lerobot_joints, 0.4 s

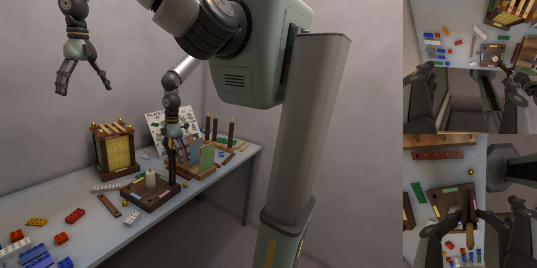R joints 91 0 -122 101 -56 -3 8, 387 37 198, -4 3 -100, -100 -1 4, 19, tips 0 -21 143, 23 77 145, 0 16 144, -23 77 145. L joints 140 46 -136 109 -73 29 -126, 503 313 497, 1 0 -100, 0 -100 0, 126, tips 0 76 145, 23 -74 147, 0 -74 147, -23 -74 147. Torso joints 915. Base. Camera -227 610 604, 58 -74 -34, -77 -63 4
{"right_j1.pos": 91.0, "right_j2.pos": 0.4, "right_j3.pos": -122.0, "right_j4.pos": 100.8, "right_j5.pos": -56.2, "right_j6.pos": -2.7, "right_j7.pos": 8.4, "right_grip.pos": 15, "right_thumb_x.pos": 0.0, "right_thumb_y.pos": -21.3, "right_thumb_z.pos": 143.5, "right_index_x.pos": 23.0, "right_index_y.pos": 77.4, "right_index_z.pos": 144.9, "right_middle_x.pos": 0.0, "right_middle_y.pos": 15.9, "right_middle_z.pos": 144.3, "right_ring_x.pos": -23.0, "right_ring_y.pos": 77.2, "right_ring_z.pos": 144.8, "left_j1.pos": 140.3, "left_j2.pos": 45.5, "left_j3.pos": -136.0, "left_j4.pos": 108.9, "left_j5.pos": -72.9, "left_j6.pos": 28.6, "left_j7.pos": -126.0, "left_grip.pos": 100, "left_thumb_x.pos": 0.0, "left_thumb_y.pos": 75.7, "left_thumb_z.pos": 144.9, "left_index_x.pos": 23.0, "left_index_y.pos": -74.0, "left_index_z.pos": 146.6, "left_middle_x.pos": 0.0, "left_middle_y.pos": -74.0, "left_middle_z.pos": 146.6, "left_ring_x.pos": -23.0, "left_ring_y.pos": -74.0, "left_ring_z.pos": 146.6, "t1.pos": 914.8, "forward.pos": 0.0, "left.pos": 0.0, "turn_left.pos": 0.0}

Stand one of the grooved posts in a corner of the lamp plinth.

{"right_j1.pos": 90.8, "right_j2.pos": 0.4, "right_j3.pos": -122.1, "right_j4.pos": 100.8, "right_j5.pos": -56.1, "right_j6.pos": -2.9, "right_j7.pos": 8.3, "right_grip.pos": 25, "right_thumb_x.pos": 0.0, "right_thumb_y.pos": -26.3, "right_thumb_z.pos": 143.4, "right_index_x.pos": 23.0, "right_index_y.pos": 83.0, "right_index_z.pos": 142.6, "right_middle_x.pos": 0.0, "right_middle_y.pos": 22.8, "right_middle_z.pos": 145.2, "right_ring_x.pos": -23.0, "right_ring_y.pos": 82.7, "right_ring_z.pos": 142.5, "left_j1.pos": 140.3, "left_j2.pos": 45.5, "left_j3.pos": -135.9, "left_j4.pos": 108.9, "left_j5.pos": -72.9, "left_j6.pos": 28.6, "left_j7.pos": -125.9, "left_grip.pos": 100, "left_thumb_x.pos": 0.0, "left_thumb_y.pos": 75.7, "left_thumb_z.pos": 144.9, "left_index_x.pos": 23.0, "left_index_y.pos": -74.0, "left_index_z.pos": 146.6, "left_middle_x.pos": 0.0, "left_middle_y.pos": -74.0, "left_middle_z.pos": 146.6, "left_ring_x.pos": -23.0, "left_ring_y.pos": -74.0, "left_ring_z.pos": 146.6, "t1.pos": 914.8, "forward.pos": -0.1, "left.pos": -0.2, "turn_left.pos": 0.0}
